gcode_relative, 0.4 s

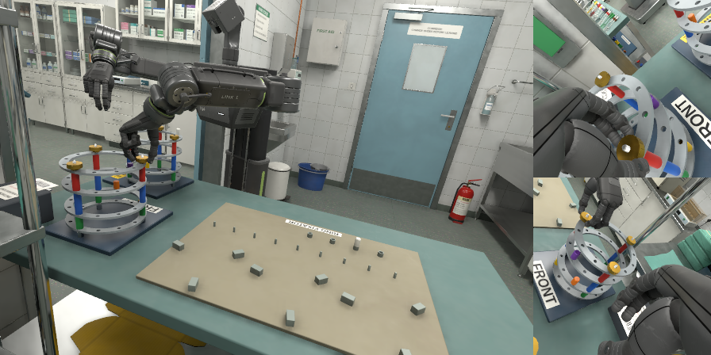R 558 54 259, 0 0 -100, 62 78 0, 30, tips 13 18 105, 20 61 105, 5 61 105, -8 34 55, -18 33 50. L 590 311 181, 1 0 -100, -41 91 0, 24, tips 18 -20 104, 20 -57 105, 4 -57 104, -8 -36 47, -18 -35 43. Base. Camera 925 946 400, -74 -58 -33, -65 75 13

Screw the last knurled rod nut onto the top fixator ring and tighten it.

T1 G91 G1 X0.0 Y0.0 Z0.0 A0.0 B0.0 C0.0 S29.7
T2 G91 G1 X0.0 Y0.0 Z0.0 A0.0 B0.0 C0.0 S33.6
T2 M100 (thumb) -4.0 5.5 0.1
T2 M100 (index) -0.1 -2.7 0.0
T2 M100 (middle) 1.0 -4.8 0.3
T2 M100 (ring) 0.1 1.6 7.1
T2 M100 (little) -0.4 1.3 4.1
